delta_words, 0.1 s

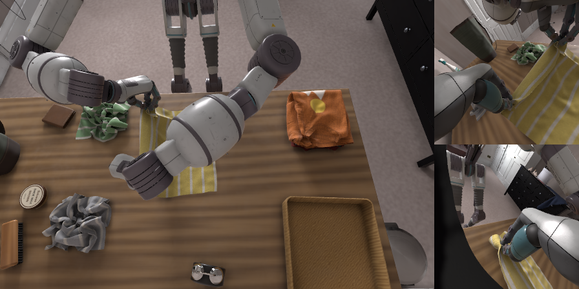R -287 706 483, 3 100 2, 78 -3 63, 0, tips 19 46 152, 30 59 154, 4 57 152. L -284 710 218, -2 100 2, 94 3 -34, 0, tips 21 -48 154, 30 -63 154, 11 -63 156. Base. Camera 1641, -5 91 41, 100 6 0

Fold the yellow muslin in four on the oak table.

R left 19 up 5 ccw 2t507532486i499478489m502491495 L left 19 up 3 away 1 tipaway 0t505459480i498522488m496515492
